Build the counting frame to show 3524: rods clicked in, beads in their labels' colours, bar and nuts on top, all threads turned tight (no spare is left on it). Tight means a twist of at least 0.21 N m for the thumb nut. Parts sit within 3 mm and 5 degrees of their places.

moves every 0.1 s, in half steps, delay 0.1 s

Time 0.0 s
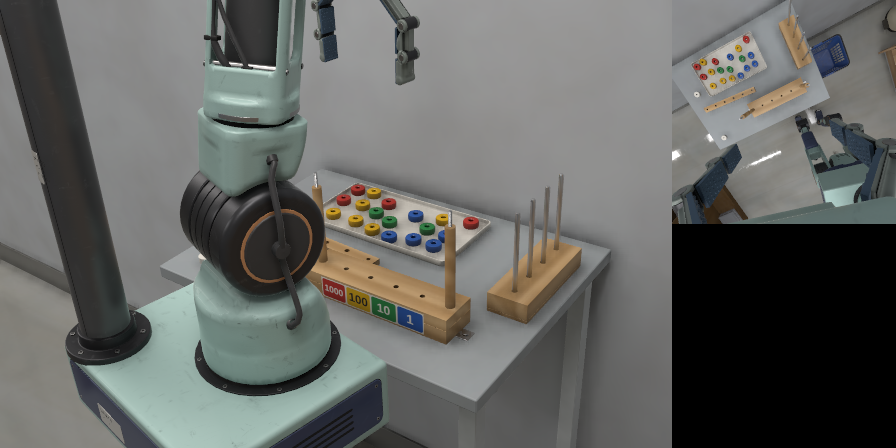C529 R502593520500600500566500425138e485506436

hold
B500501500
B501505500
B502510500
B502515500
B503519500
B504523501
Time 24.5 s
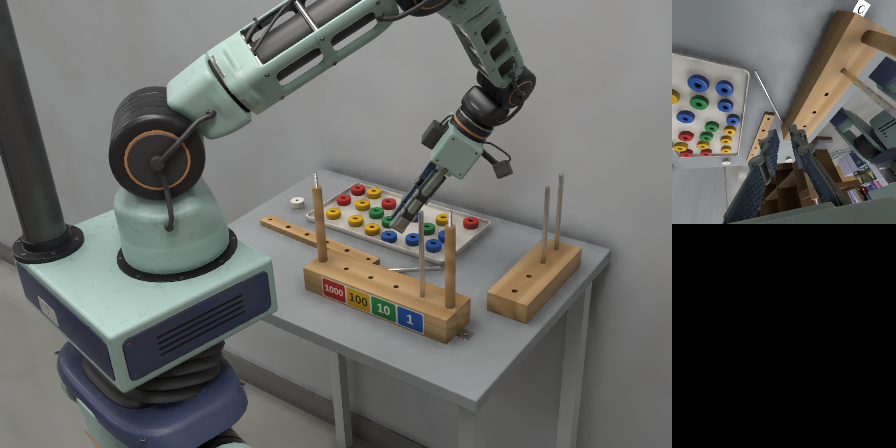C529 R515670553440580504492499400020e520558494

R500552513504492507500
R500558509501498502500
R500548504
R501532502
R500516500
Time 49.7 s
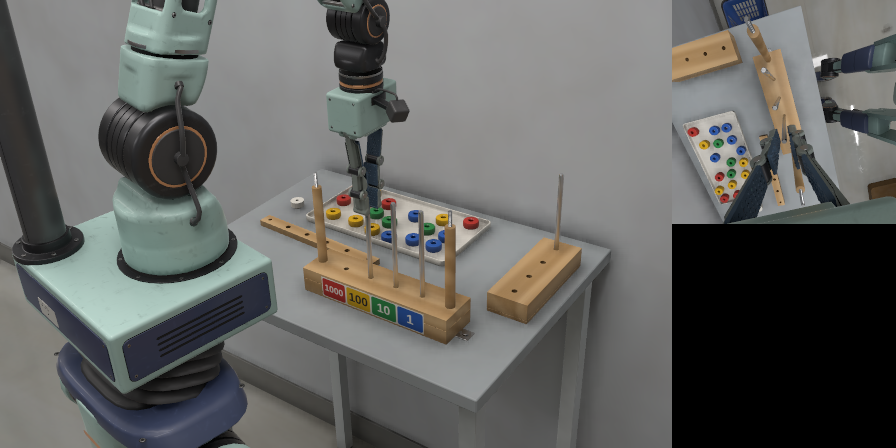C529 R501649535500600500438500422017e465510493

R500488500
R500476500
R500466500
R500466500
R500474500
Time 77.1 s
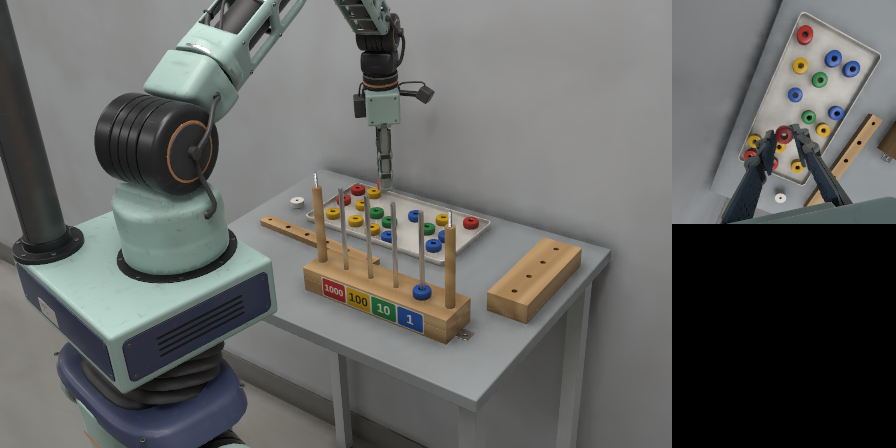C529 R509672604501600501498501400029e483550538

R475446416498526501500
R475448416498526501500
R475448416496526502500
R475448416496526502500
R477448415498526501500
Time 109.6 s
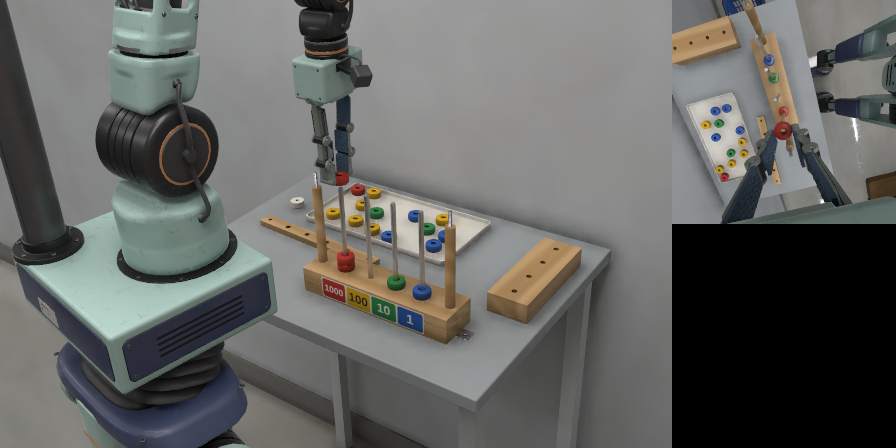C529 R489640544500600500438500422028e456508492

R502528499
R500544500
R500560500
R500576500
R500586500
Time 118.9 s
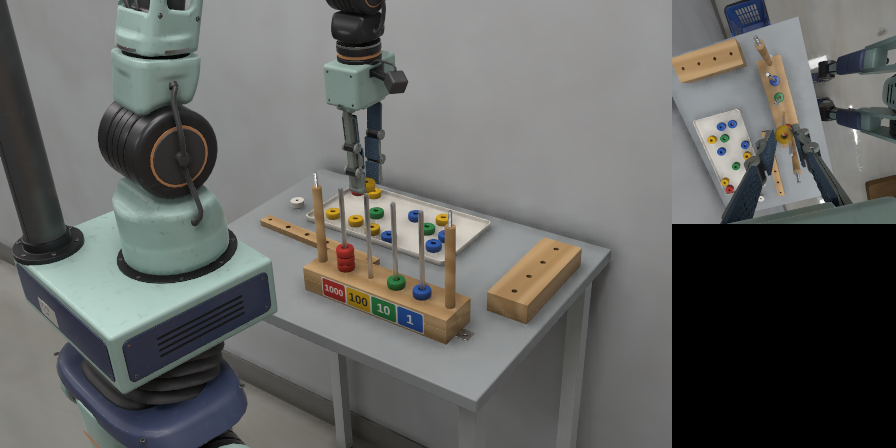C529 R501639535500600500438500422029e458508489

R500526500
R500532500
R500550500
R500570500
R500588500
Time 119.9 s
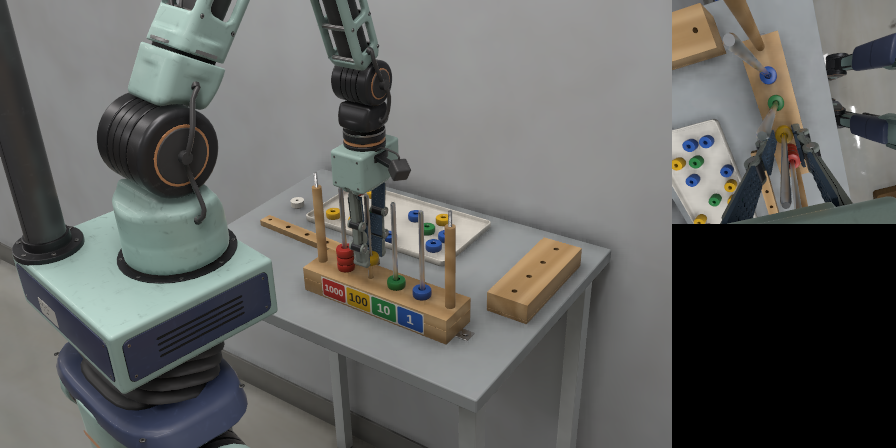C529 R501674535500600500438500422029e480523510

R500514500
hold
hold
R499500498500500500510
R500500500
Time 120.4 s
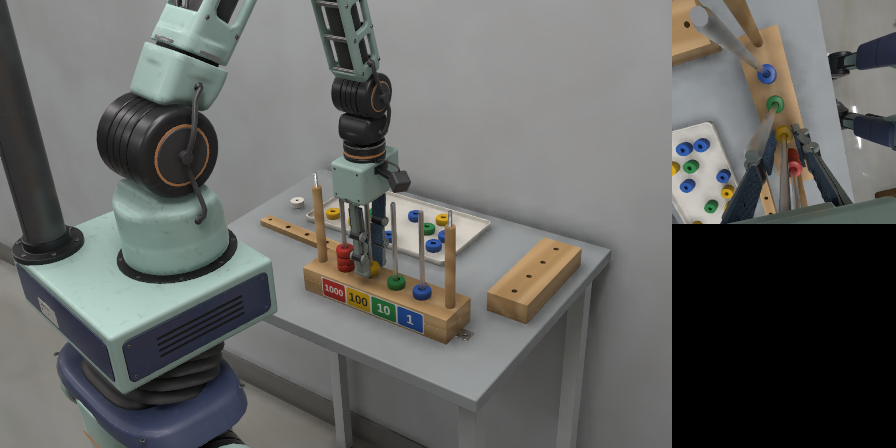C529 R501676535500600500438500422032e481524511

hold
hold
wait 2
R500486500
R500468500
R500442500
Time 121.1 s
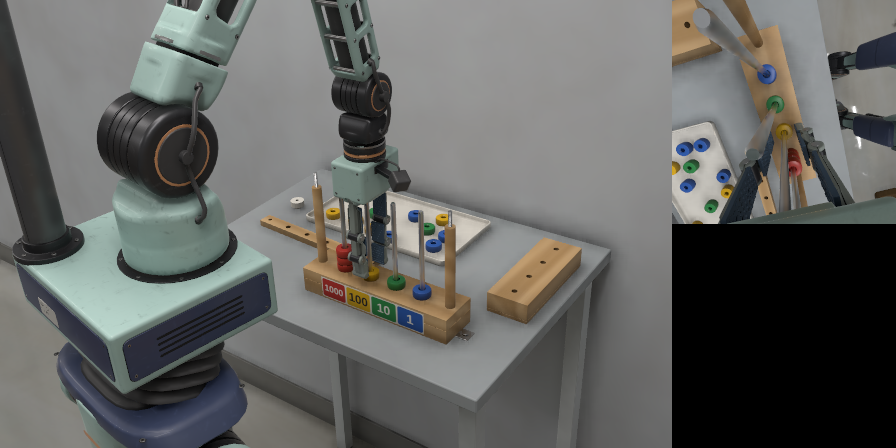C529 R501674535500600500438500422039e479522509

R500418500
R500400500
R499394498
R499394503
R499400512498498501500
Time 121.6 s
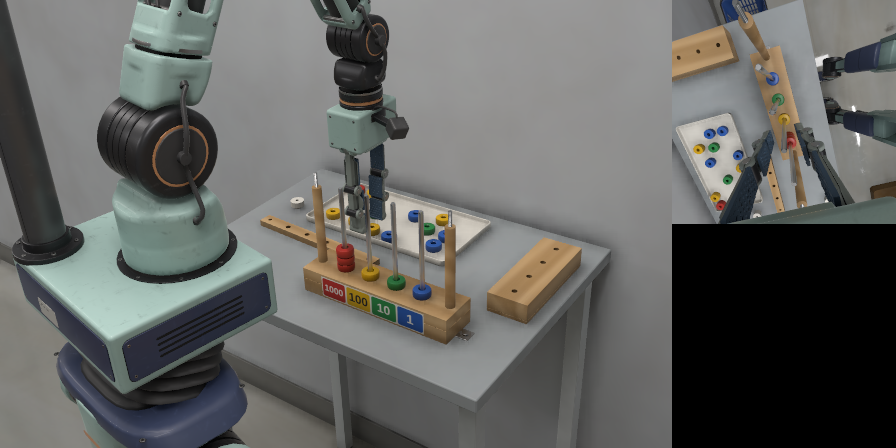C529 R501649535500600501438501422039e462510493

R498426538498492501500
R496460568498486501500
R494492594498480501500
R492518604499476503500e547526559
R491538602501476502500
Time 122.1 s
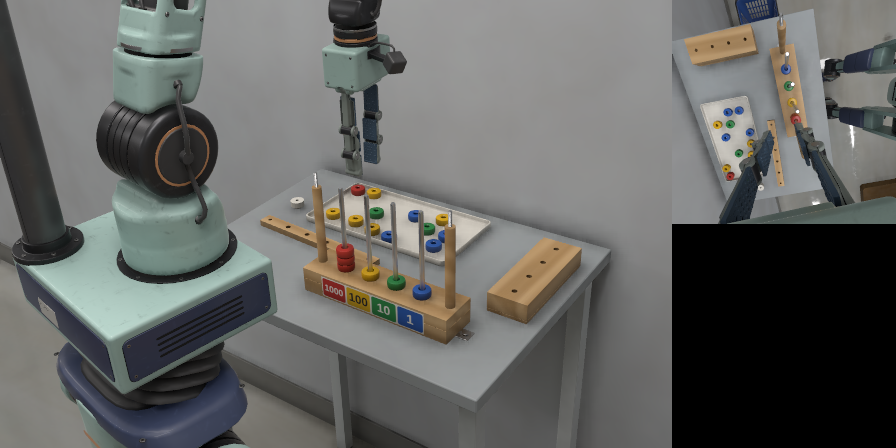C529 R499636551500600500448500415039e463511498

R493552597502476499500
R493564592502476499500
R492572586503476501500
R494576585503476501500
R494574582502478499500
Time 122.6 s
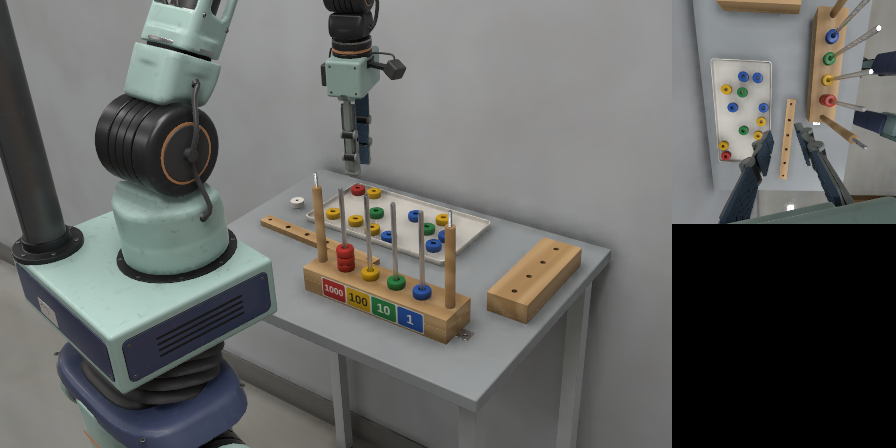C529 R498653576499600499469499405039e474525519

R494574582504478498500
R494576578504476498500
R496580564503482501500
R497580545503488501500
R499562523
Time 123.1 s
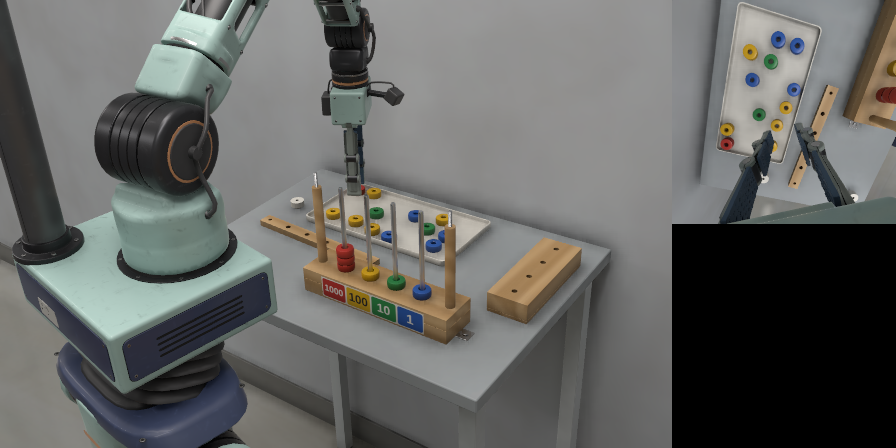C529 R496673596499600499487499401039e479545537

R499540507504498498500
R500518500
R502506499
R502500499
hold
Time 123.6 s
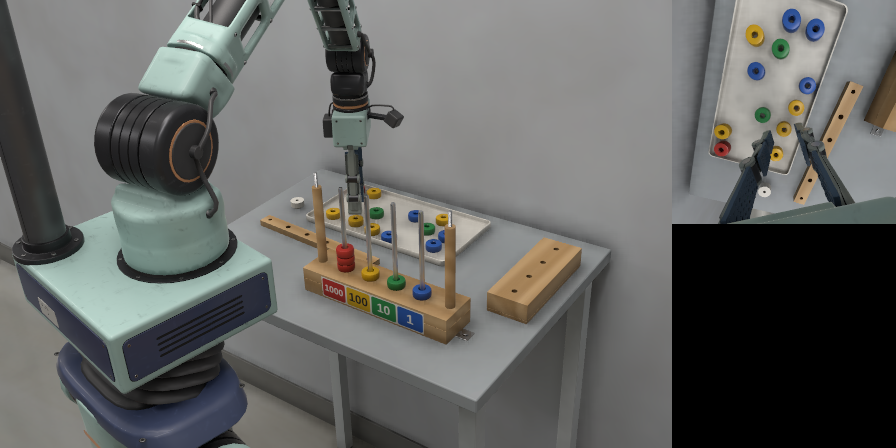C529 R496681598500600500489500401039e480548539

R500500500
hold
hold
R500508500
R500516500e509512504
R501526502
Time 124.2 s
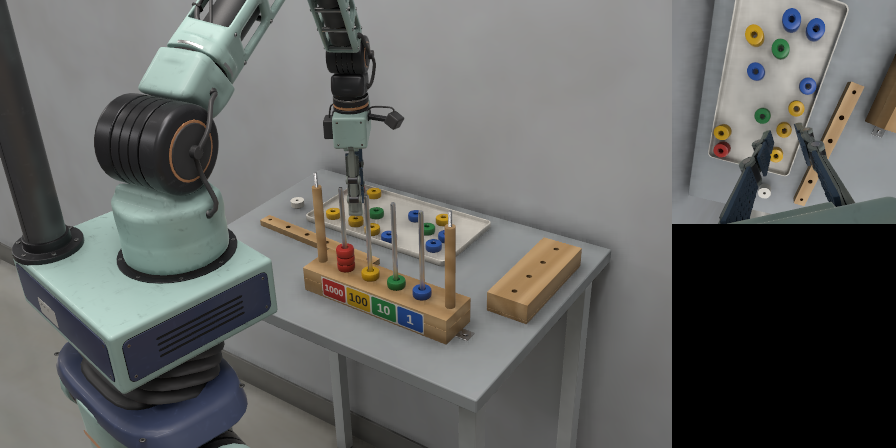C529 R496683598500600500489500401039e480549539

R501532502
R498530501
R500520500
hold
R500502500
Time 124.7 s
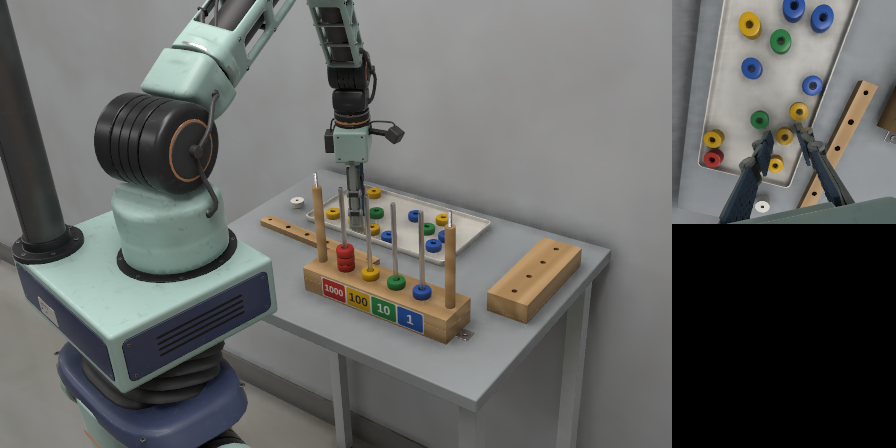C529 R496689598500600500489500401039e481553541

hold
R500500500500500500483
hold
hold
hold
hold
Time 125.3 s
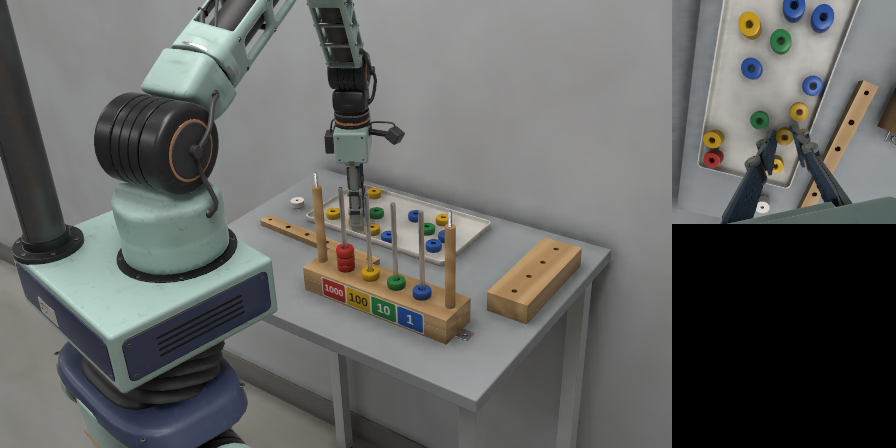C529 R496689598500600500489500401028e481553541

R500500500500500500494
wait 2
R500488500500502500500
R499472498500504500500
R501446490500508500500
R501428477498512501500
R504422452498516501500
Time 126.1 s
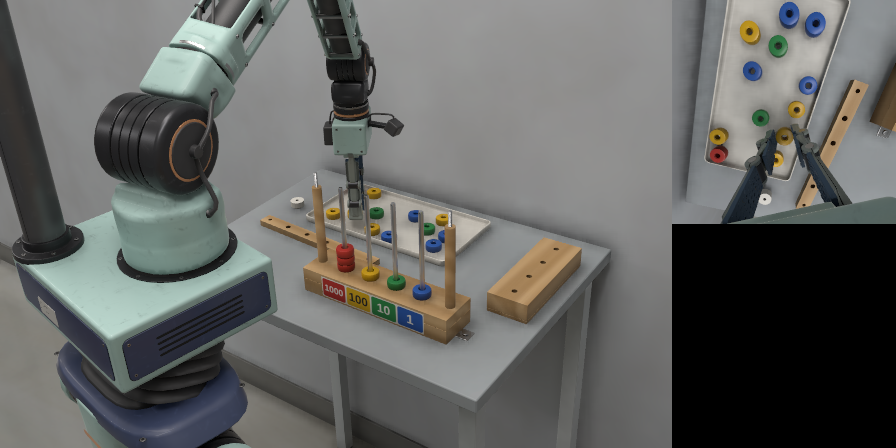C529 R496680597500600501484501401028e479545537

R505428434498520501500
R508430423498520501500
R506430419498518501500
R506430419498518501500
R506430419498520501500
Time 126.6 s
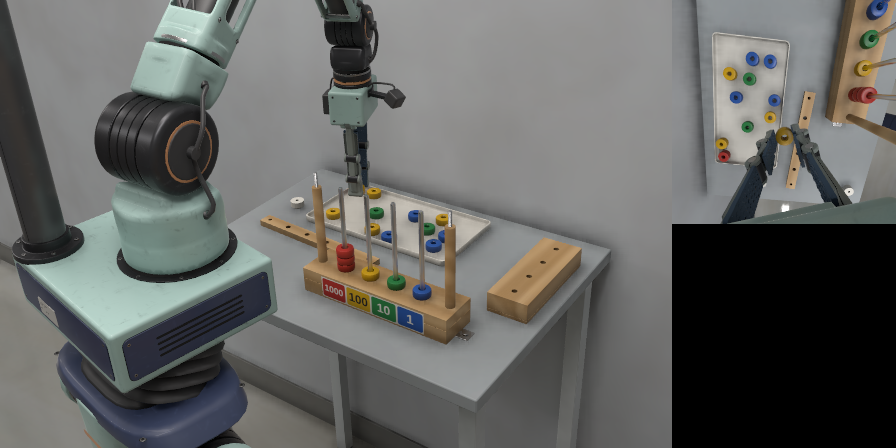C529 R498660578500600501467501406028e474525519

R506432419498520501500
R507432421496518502500
R506430419496518502500
R507434417498520501500
R507446412497520499500
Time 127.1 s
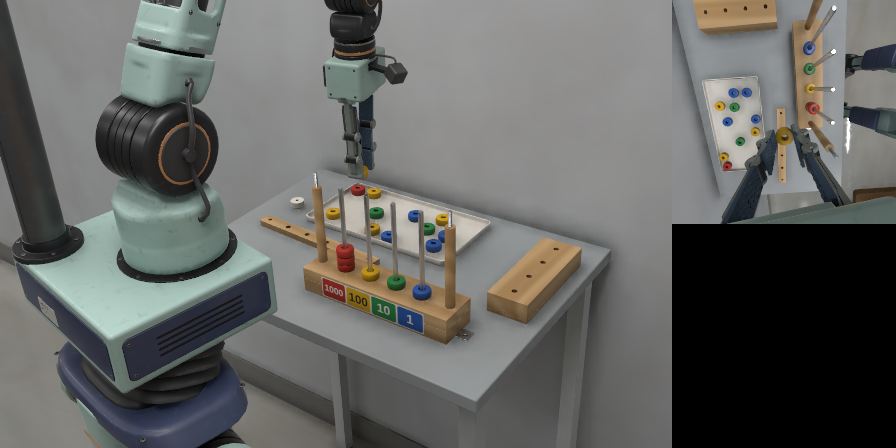C529 R499641556500600501451501413028e463511498

R508460409497520499500
R506484419498516501500
R507506437498512501500
R504520466
R502524487
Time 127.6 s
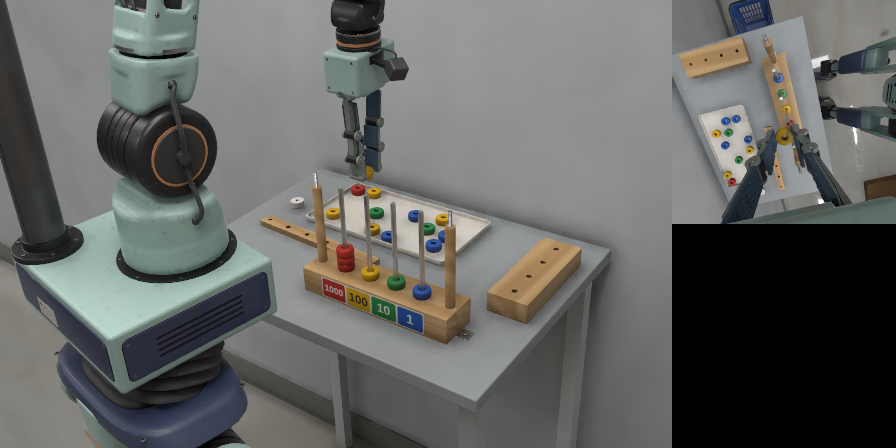C529 R501636535500600501438501421028e457507488

R501516497
hold
hold
hold
hold
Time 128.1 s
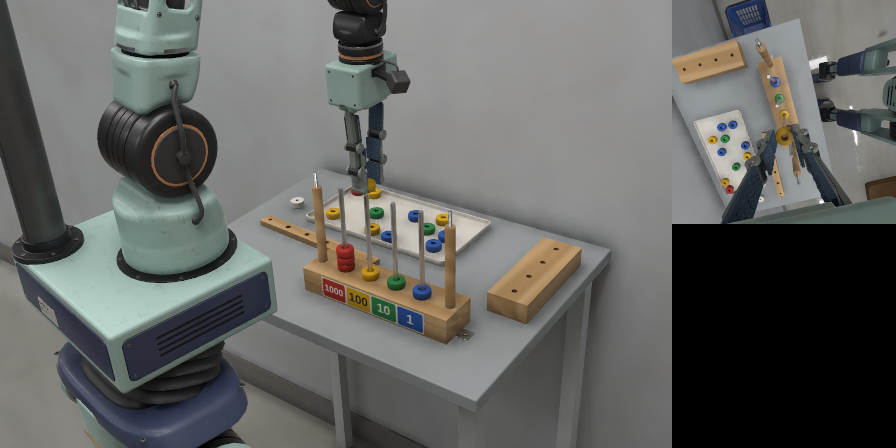C529 R501639534500600500438500421028e458507489

R500508500
R499518498
R499526498
R500532500
R500548500
R500568500e548522531
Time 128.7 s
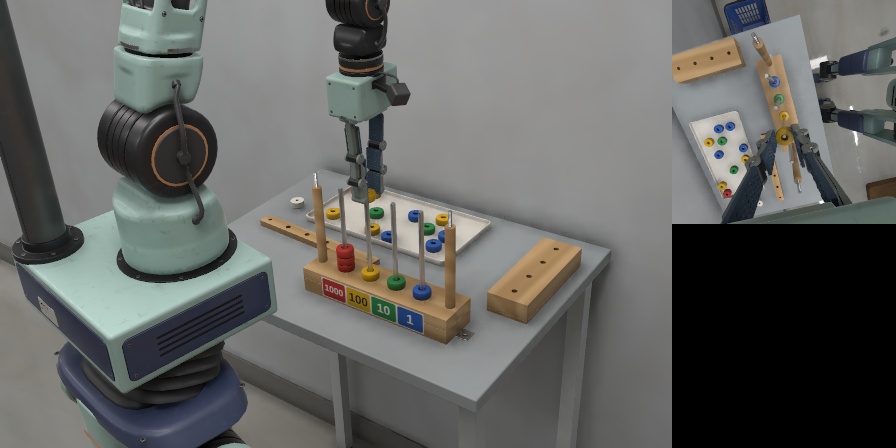C529 R501645534500600500438500421027e463510493

R500584500e559532543
R500592500
R500590500
R502576499
R500554500
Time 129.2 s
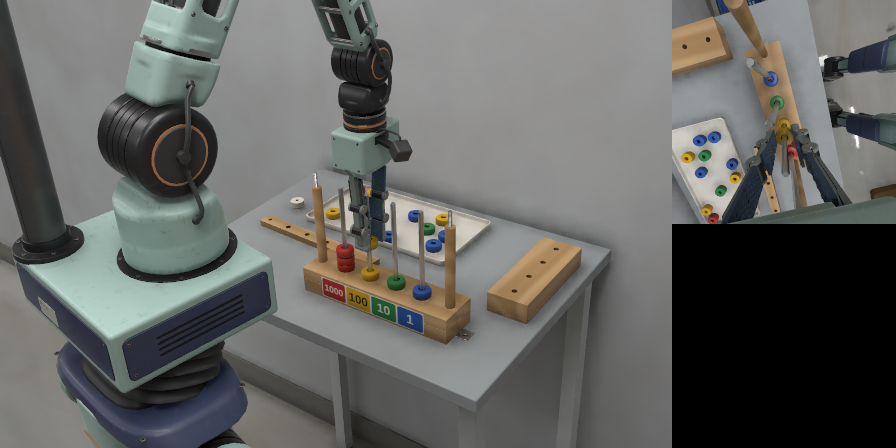C529 R501668534500600500438500421027e478520507

R500532500
R500514500500500500500
R500504500
hold
hold
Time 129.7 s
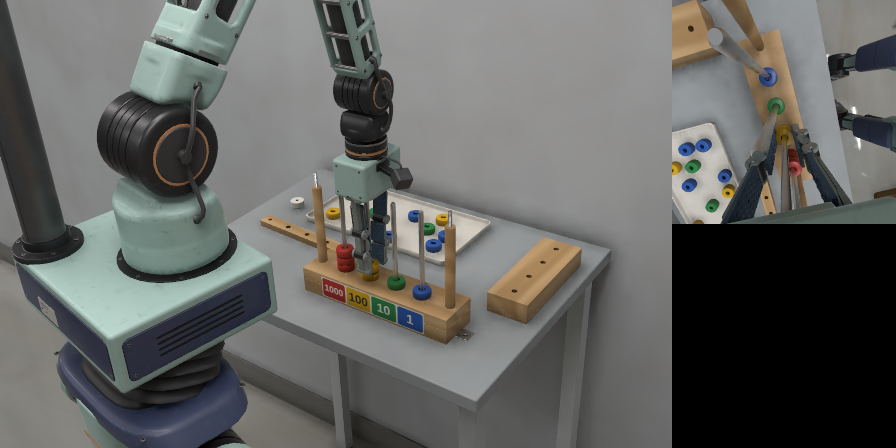C529 R501675534500600500438500421027e481523510

R500500500500500500512
hold
hold
hold
hold
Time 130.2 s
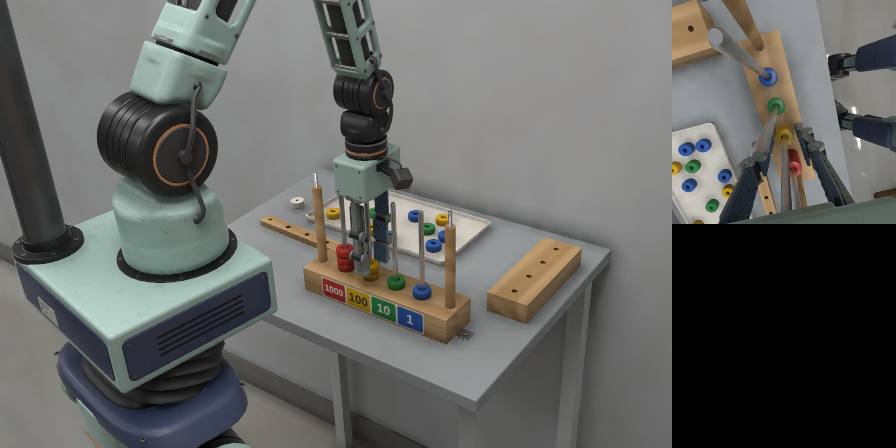C529 R501675534500600500438500421040e481523510

hold
R500486500
R500470500
R500444500
R500420500
R500404500
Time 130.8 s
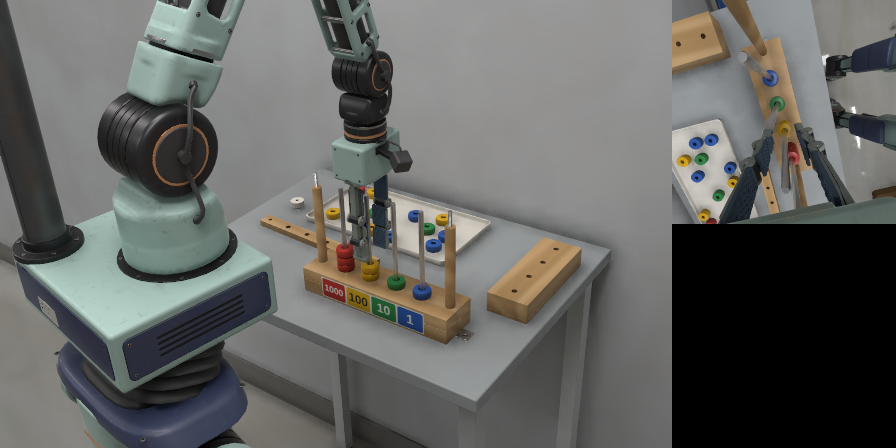C529 R501663534500600500438500421040e473516502

R500398500
R498396501
R498402505
R493430529
R489462556
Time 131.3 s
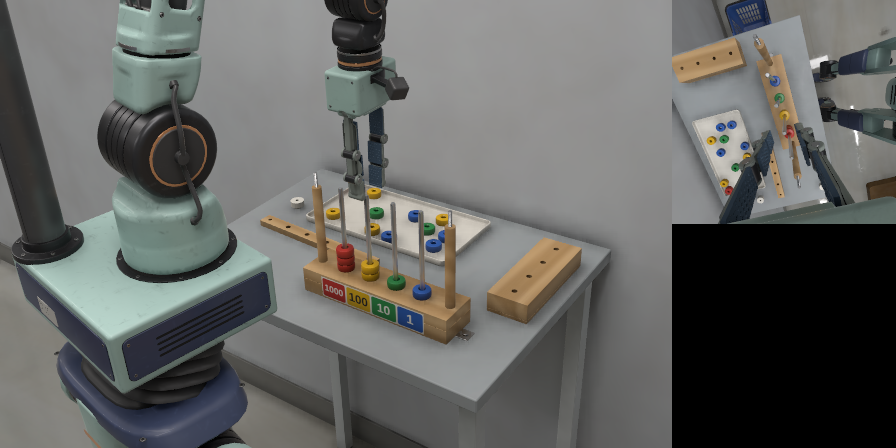C529 R500637537501600501438501421040e458507489

R482494580
R479518595
R478538598
R479550595
R479556591
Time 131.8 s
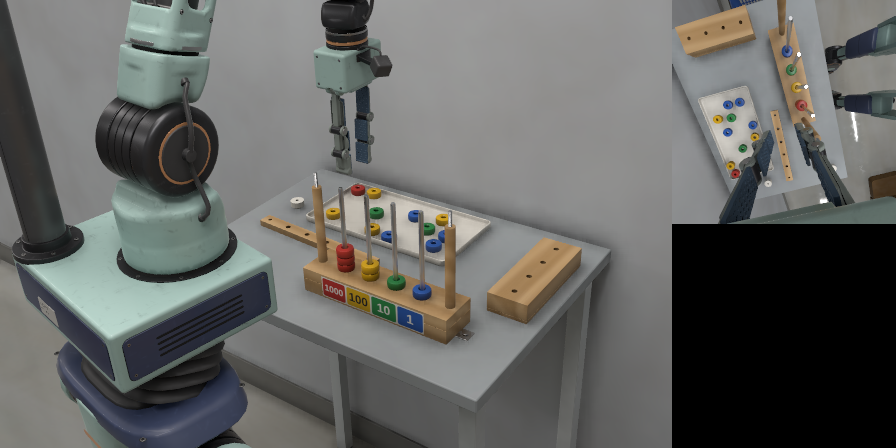C529 R495643561500600499438499421040e465514504

R479558591e530546572
R480556590e525550573
R480556590e517552575
R479556591
R479558591
